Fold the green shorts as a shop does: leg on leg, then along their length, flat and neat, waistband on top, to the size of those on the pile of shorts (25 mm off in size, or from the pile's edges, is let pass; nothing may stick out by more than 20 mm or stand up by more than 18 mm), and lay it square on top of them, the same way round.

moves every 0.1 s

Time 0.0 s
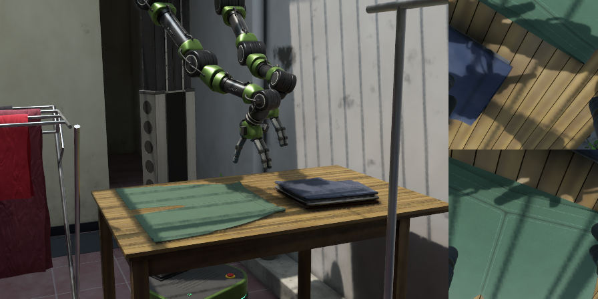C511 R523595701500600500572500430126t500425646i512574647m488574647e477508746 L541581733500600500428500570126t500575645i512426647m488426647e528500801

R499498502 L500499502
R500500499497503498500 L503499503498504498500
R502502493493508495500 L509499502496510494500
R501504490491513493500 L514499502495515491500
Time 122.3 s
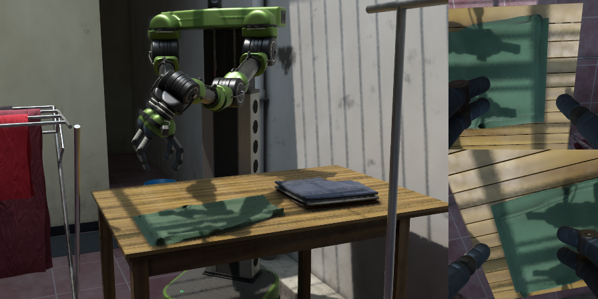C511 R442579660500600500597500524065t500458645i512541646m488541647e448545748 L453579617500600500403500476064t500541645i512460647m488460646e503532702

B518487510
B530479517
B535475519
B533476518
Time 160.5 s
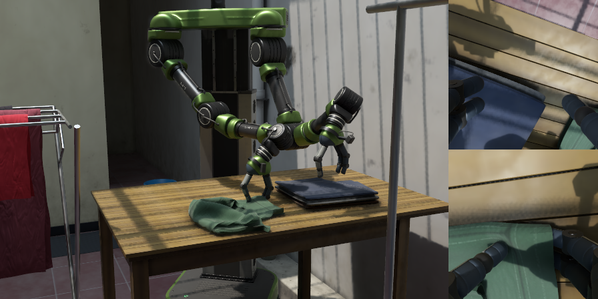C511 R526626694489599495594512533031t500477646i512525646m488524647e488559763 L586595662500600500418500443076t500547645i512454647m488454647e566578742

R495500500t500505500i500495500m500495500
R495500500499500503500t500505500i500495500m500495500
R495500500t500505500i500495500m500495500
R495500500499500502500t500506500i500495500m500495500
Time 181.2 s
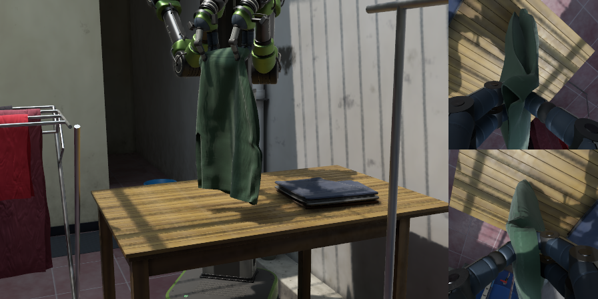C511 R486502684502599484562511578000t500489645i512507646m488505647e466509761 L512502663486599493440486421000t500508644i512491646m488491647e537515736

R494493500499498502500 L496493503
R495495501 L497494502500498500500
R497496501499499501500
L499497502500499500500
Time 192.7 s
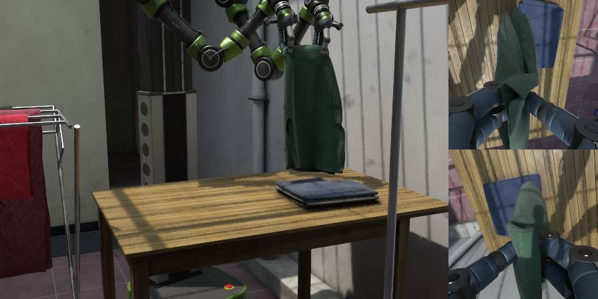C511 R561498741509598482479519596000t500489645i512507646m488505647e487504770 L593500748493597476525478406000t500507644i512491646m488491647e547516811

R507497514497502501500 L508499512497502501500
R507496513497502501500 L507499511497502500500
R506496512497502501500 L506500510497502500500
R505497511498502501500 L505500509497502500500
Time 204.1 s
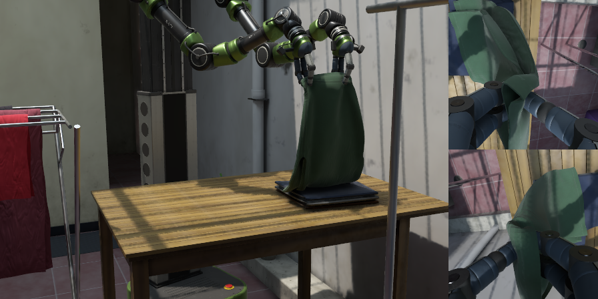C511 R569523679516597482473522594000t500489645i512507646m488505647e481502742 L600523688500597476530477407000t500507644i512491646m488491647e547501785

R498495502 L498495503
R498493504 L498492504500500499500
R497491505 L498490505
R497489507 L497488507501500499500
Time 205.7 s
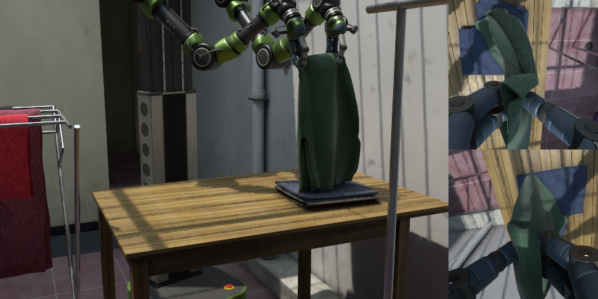C511 R566508695518598487476517596000t500489645i512507646m488505647e483502747 L598507704502598481527481406000t500507644i512491646m488491647e548504788

R493487531502501500500 L493485530502501499500
R492488532502501499500 L493486531502501500500
R492490532502501499500 L492489531502501500500
R492492532502501500500 L492491530502501500500
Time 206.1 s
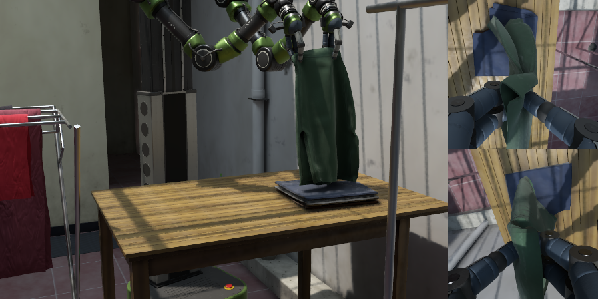C511 R564504705519598489477515596000t500490645i512507646m488505647e484504751 L596502714502598482526482405000t500507644i512491646m488491647e548506792

R492495531502501500500 L492494530502501499500
R492497530 L493495530
R492499529 L492497529501501499500
R492499529501500500500 L492497528501501500500
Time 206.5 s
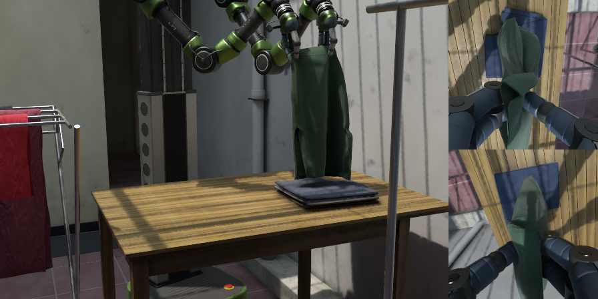C511 R562503716518598490478514597000t500490645i512507646m488505647e483505756 L594501724503599484525484405000t500507644i512491646m488491647e547509796

R492498528 L492497527502501500500
R492498528501501500500 L493498527
R492498526501501500500 L492498525501501500500
R492499525 L492498525
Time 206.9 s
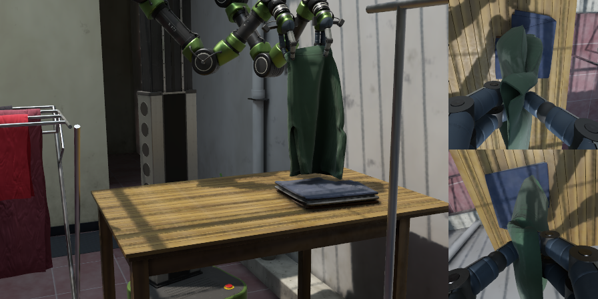C511 R560503725518598491479513597000t500490645i512507646m488505647e482507760 L592501733503599485524485404000t500507644i512491646m488491647e546512800

R493499524 L493498523501501499500
R493499523501500499500 L493498522
R493499521 L493498520
R493499519 L493498519
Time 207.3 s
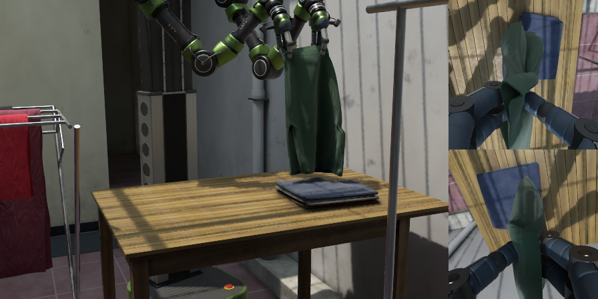C511 R559503732519598492479512597000t500490645i512507646m488505647e481509764 L590501740504599486523485404000t500507644i512491646m488491647e545515804

R494499517501501500500 L494498517
R494499515 L495498515
R495499513 L496498512
R496499510 L496498510
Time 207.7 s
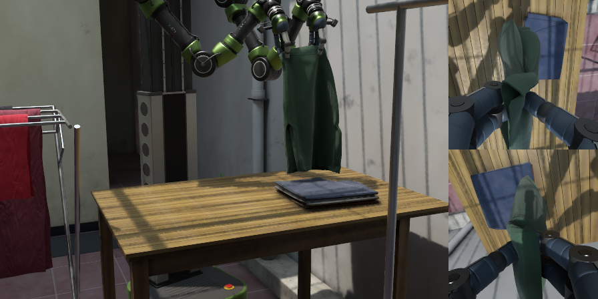C511 R557503738519598492480511597000t500490645i512507646m488505647e480509766 L589500746504599486523485404000t500507644i512491646m488491647e544516806

R497499507 L496499507
R497499505 L497499505500501500500
hold
hold
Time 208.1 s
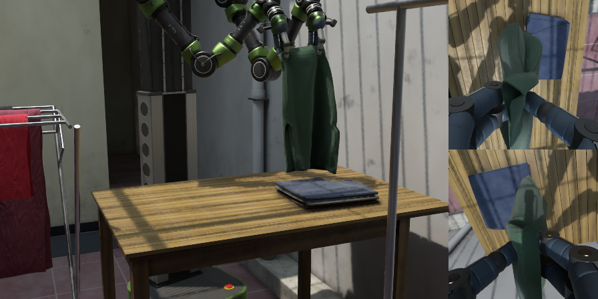C511 R557503740519598493480511597000t500490645i512507646m488505647e480510767 L589500748504599486522485404000t500507644i512491646m488491647e544517808

hold
hold
hold
hold
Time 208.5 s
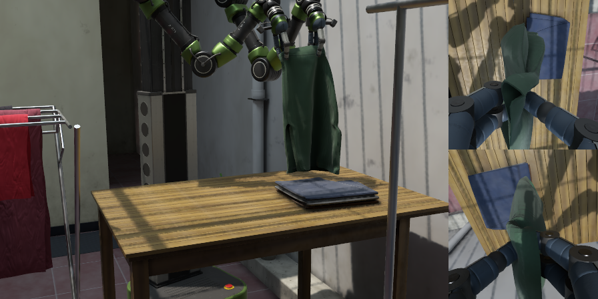C511 R557503740519598493480511597000t500490645i512507646m488505647e480510767 L589500748504599486522486404000t500507644i512491646m488491647e544517808

hold
hold
hold
hold
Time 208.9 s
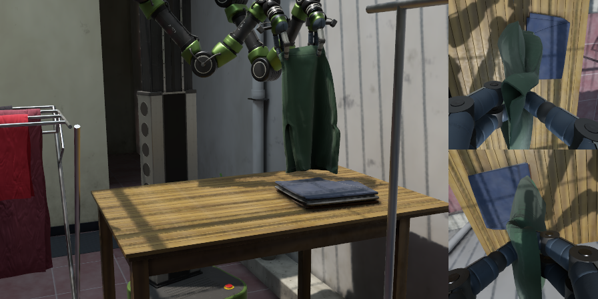C511 R557503740519598493480511597000t500490645i512507646m488505647e480510767 L589500748504599486522486404000t500507644i512491646m488491647e544517808

hold
hold
hold
hold
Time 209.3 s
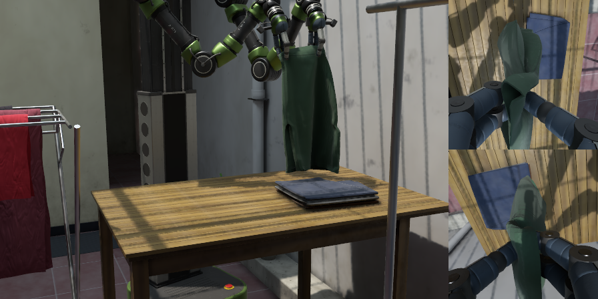C511 R557503740519598493480511597000t500490645i512507646m488505647e480510767 L589500748504599486522486404000t500507644i512491646m488491647e544517808

hold
hold
hold
hold
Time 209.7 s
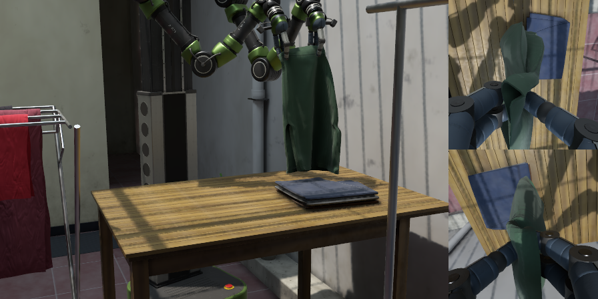C511 R557503740519598493480511597000t500490645i512507646m488505647e480510767 L589500748504599486522486404000t500507644i512491646m488491647e544517808

hold
hold
hold
hold
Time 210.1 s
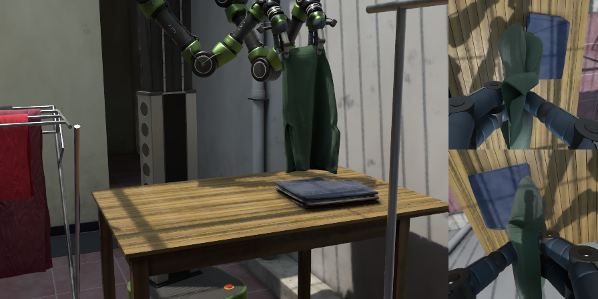C511 R557503740519598493480511597000t500490645i512507646m488505647e480510767 L589500748504599486522486404000t500507644i512491646m488491647e544517808

hold
hold
hold
hold
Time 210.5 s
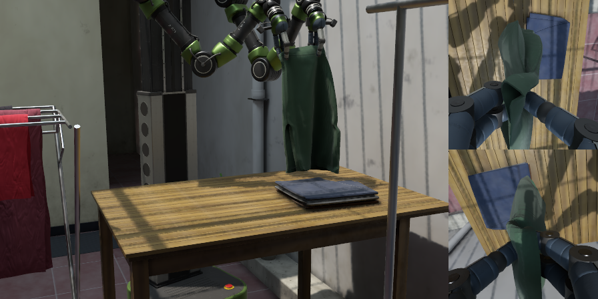C511 R557503740519598493480511597000t500490645i512507646m488505647e480510767 L589500748504599486522486404000t500507644i512491646m488491647e544517808

hold
hold
hold
R497499500 L498498500
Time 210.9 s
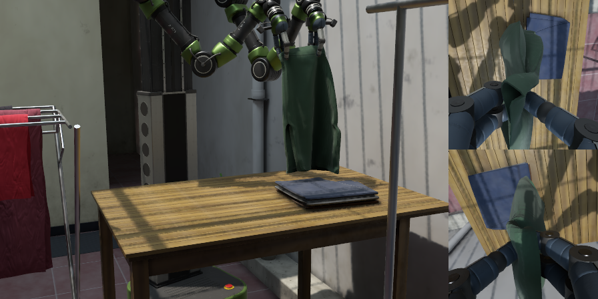C511 R557503740519598493480511597000t500490645i512507646m488505647e480510767 L589500748504599486522486404000t500507644i512491646m488491647e544517808

R497498500 L498498500501500500500
R498499500 L499499499
R500499500499501500500 L501500500500500501500
R501501501499501501500 L503502500499501501500
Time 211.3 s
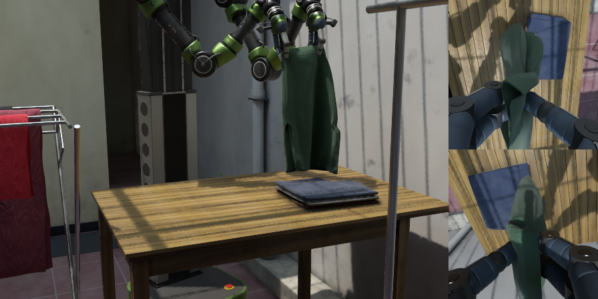C511 R557503740519598492480511597000t500490645i512507646m488505647e480509767 L589501748503599487522486403000t500507644i512491646m488491647e544516807

R502501502 L504502500499501501500
R503502502500501502500 L505504500499502501500
R504502501500502502500 L505504500499502502500
R504503501499502502500 L505505499499502502500
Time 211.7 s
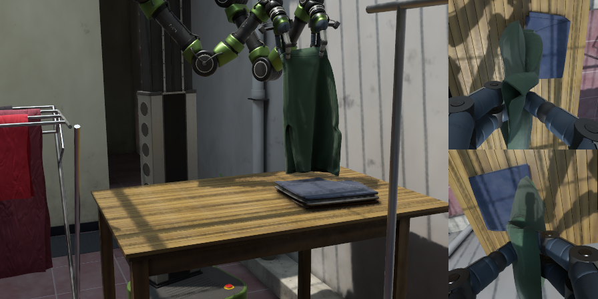C511 R559504741517598492481511598000t500490645i512507646m488505647e481508768 L591502747501599486520486403000t500507644i512491646m488491647e545516808

R504504500499502502500 L505506499
R504505500 L505507498499502501500
R503505499500502501500 L504507498499502501500
R502506498 L503508496
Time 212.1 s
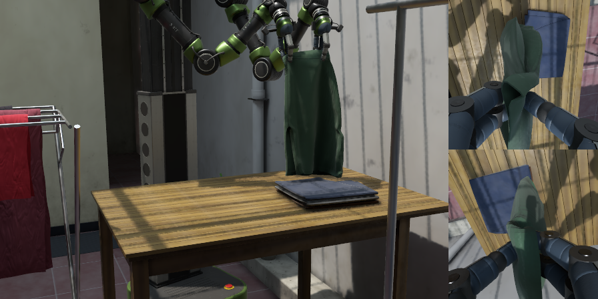C511 R561505740515598491483512598000t500490645i512507646m488505647e483507768 L593505747499599485519485403000t500507644i512491646m488491647e546516809

R502507496500502501500 L502508495500501501500
R502509494 L502510492500501501500
R502511491 L503511490
R502511488499501500500 L504512487499501500500
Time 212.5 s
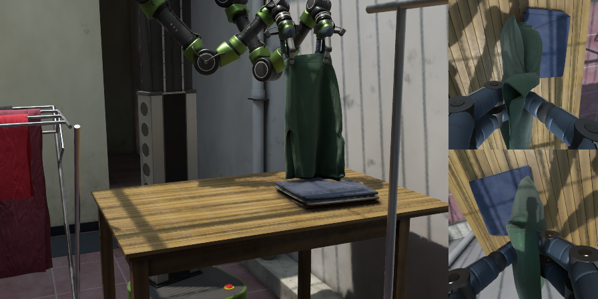C511 R562509739513599490485512598000t500490645i512507646m488505647e483507767 L594508744497599485518485403000t500507644i512491646m488491647e545517809

R503511486 L504512486
R503511485 L503511484
R503511483 L503510483
R502511481 L503509481
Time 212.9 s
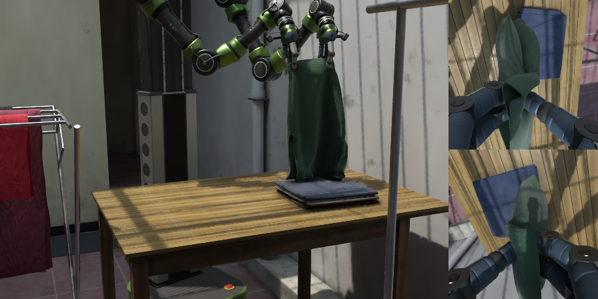C511 R564513733513599490486512598000t500490645i512507646m488505647e482508765 L596513739497599484517485403000t500507644i512491646m488491647e545516808

R502510479 L503509480
R502509477 L503509477
R501509476 L502509476
R501508475 L502509475
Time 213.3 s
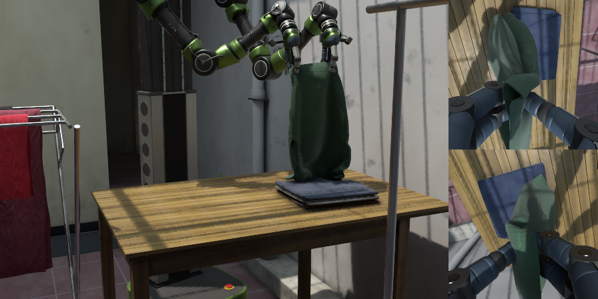C511 R565517726513599490486512598000t500490645i512507646m488505647e482508762 L598517731497599484517485403000t500507644i512491646m488491647e545515805

R501508474 L502508475
R501507474 L502507474
R502507474 L502506475
R502506475 L502505476
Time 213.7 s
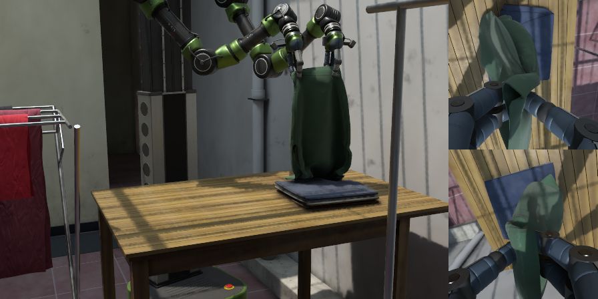C511 R566520717513599490485512598000t500490645i512507646m488505647e482507758 L599520722497599484517485403000t500507644i512491646m488491647e546513801

R502505476 L502505477
R501503477 L502504477
R501504478 L502504478
R501503478 L502503478
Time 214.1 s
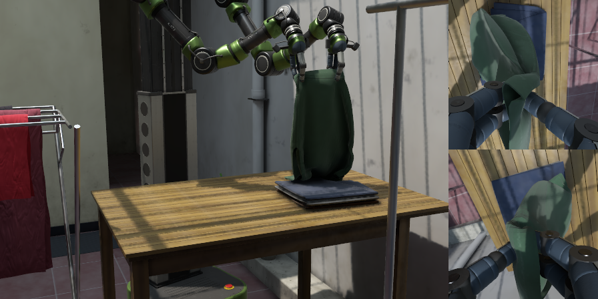C511 R567522709513599490486512598000t500490645i512507646m488505647e482506754 L600522714497599484517485403000t500507644i512491646m488491647e547510797

R501503479 L502503479499500499500
R501502480499501499500 L502503480
R501502481 L502502481
R501502482 L502502482499500499500
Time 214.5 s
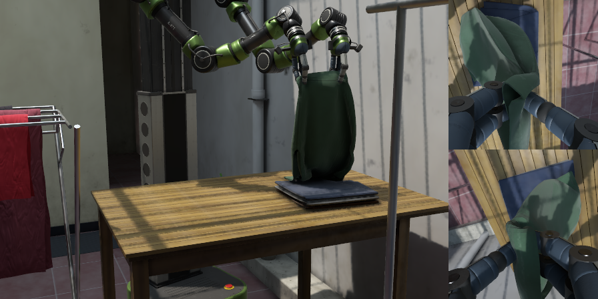C511 R569523702513599489486513598000t500490645i512507646m488505647e483504751 L601523707497599484517485403000t500507644i512491646m488491647e548507793

R501502482499500499500 L501501483
R501501483 L501501484498500499500
R500501485 L501501485
R500500486498500499500 L501500486
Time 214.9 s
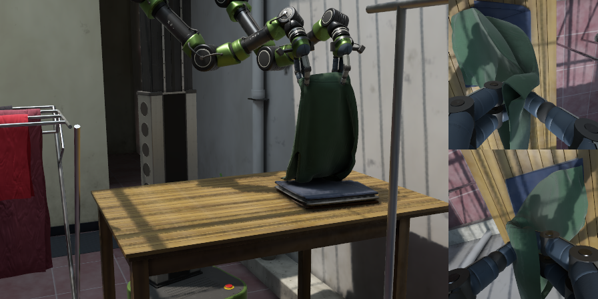C511 R570524696514598489486513598000t500490645i512507646m488505647e483503748 L602524701498598482517483403000t500507644i512491646m488491647e549505790

R500500488 L501500488
R500500489 L500500490
R500500491 L500499491499500499500
R499499492 L500499492
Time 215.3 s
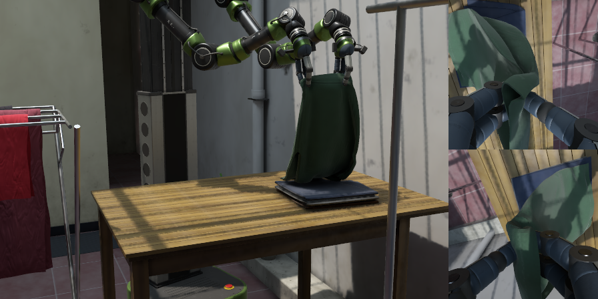C511 R570525692514598487486515598000t500490645i512507646m488505647e484502747 L603525697498598482517483403000t500507644i512491646m488491647e550502788

R499499494 L500499494
R498499496 L499499496
R498499497 L499499498
hold
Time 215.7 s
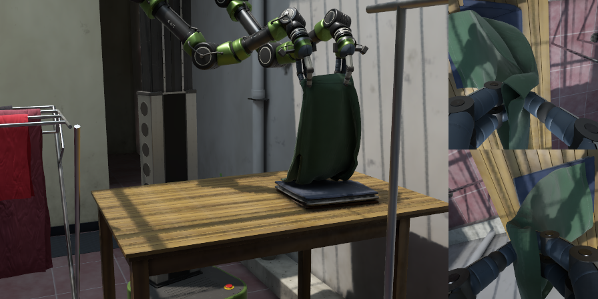C511 R570525690514598487486515598000t500490645i512507646m488505647e484501746 L603525695499598482517482403000t500507644i512491646m488491647e550502787

L499498500
hold
hold
hold
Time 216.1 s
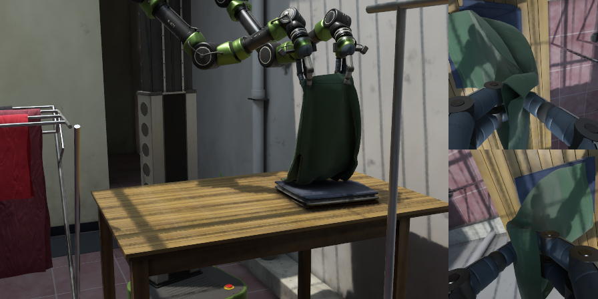C511 R570525689514598487486515598000t500490645i512507646m488505647e484501746 L603525695499598481517482403000t500507644i512491646m488491647e550501787

hold
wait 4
R499498500 L499498499499500500500
R499498499499501500500 L500498498499501500500
R499498498 L500498496499502500500
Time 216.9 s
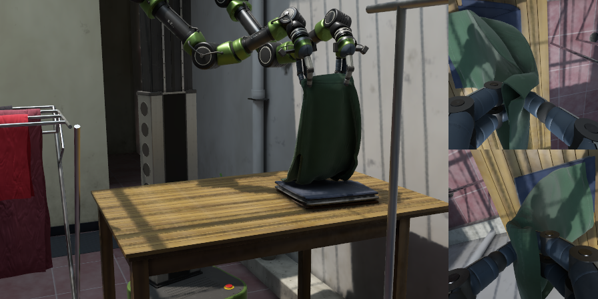C511 R571525689514598487486515598000t500490645i512507646m488505647e484501746 L603525694499598481517481403000t500507644i512491646m488491647e550501787

R499499496499502499500 L501499494499502500500
R500499495500502499500 L501499492499502499500
R500499494500503499500 L501498491499502499500
R500499493 L501498490499503499500
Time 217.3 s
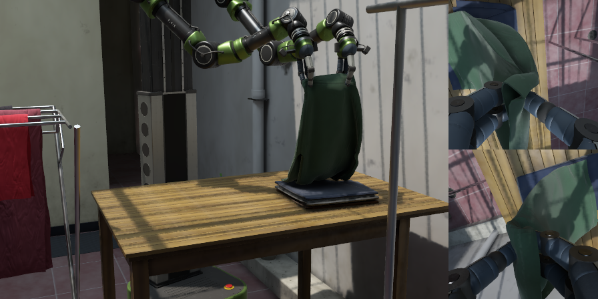C511 R571525688515598486489516598000t500490645i512507646m488505647e485500745 L604525692498598480514480403000t500507644i512491646m488491647e551499785

R500499493499503499500 L501498490499503499500
R500499494 L501498491499503499500
R500499495499503499500 L500498492
R499498496 L500499494
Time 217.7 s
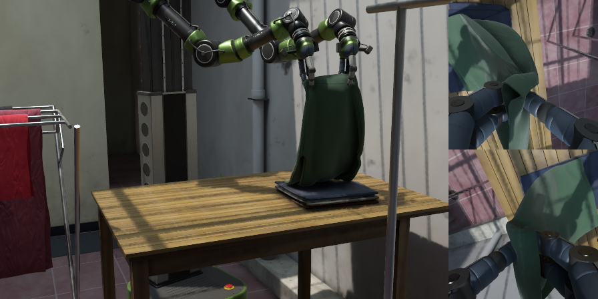C511 R572525685515598485492516598000t500490645i512506646m488505647e486499744 L605525688499598479511480403000t500507644i512491646m488491647e552497783

R499498497 L500498496499501499500
hold
hold
hold
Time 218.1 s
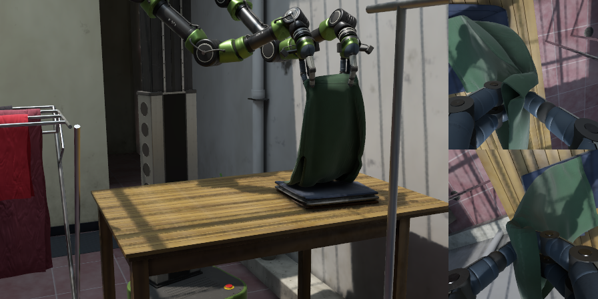C511 R572525684515598485493517598000t500490645i512506646m488505647e486498744 L605525687499598479510479403000t500507644i512491646m488491647e552496783

L498499501500500500500
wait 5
L499498501
hold
hold
R498499501501501500500 L499498500500501500500
R499499501502502500500 L499498499500502499500
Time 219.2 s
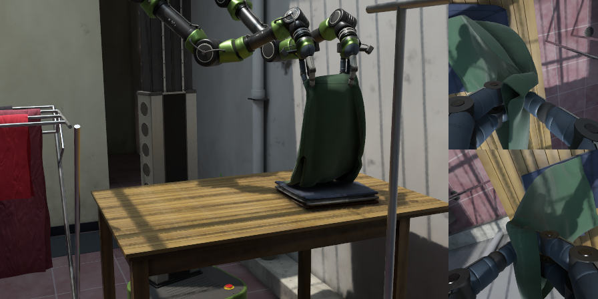C511 R572525684515598485493516598000t500490645i512506646m488505647e486498744 L605525687499598479510479403000t500507644i512491646m488491647e552496783

R499499501502504499500 L500498498500503499500
R500500501501505498500 L501499496500504498500
R501500501501506498500 L502499495500506498500
R502500501501506498500 L502498494500507497500
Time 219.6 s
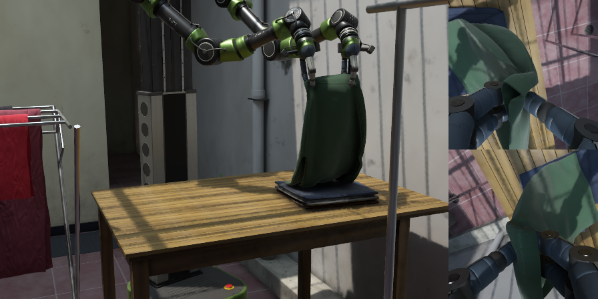C511 R573525685516598486499515599000t500490645i512506646m488505647e487497744 L606525686499598479505479402000t500507644i512491646m488492646e553494782

R502499501501507498500 L503497493500507497500
R502499501501508497500 L503497492500507497500
R502499502501508497500 L503498492500507497500
R502500502501508497500 L502498493500508497500
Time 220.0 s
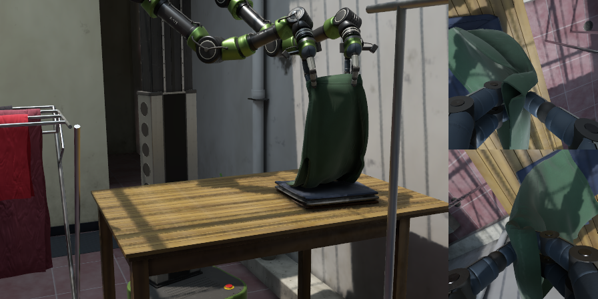C511 R574525685517597486508513599000t500490645i512506646m488505647e489495743 L608525683501598479496479402000t500507644i512491646m488492646e555490779

R502500502501507498500 L501498494500507497500
R501500501501506498500 L501497495500506497500
R500499501 L500498496499504498500
R499498501500503499500 L500498497499503498500
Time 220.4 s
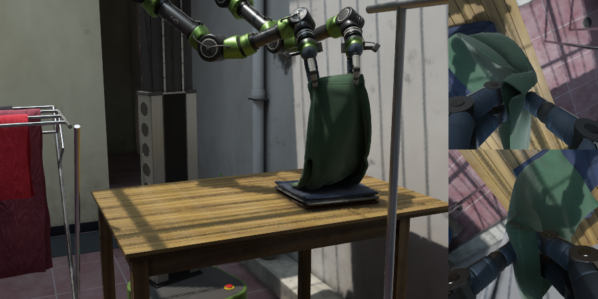C511 R576526685518597486515512598000t500490645i512506646m488505647e490494743 L608525681502598479488480403000t500507644i512491646m488492646e556487778

hold
L499497500500501499500
L498498501
hold
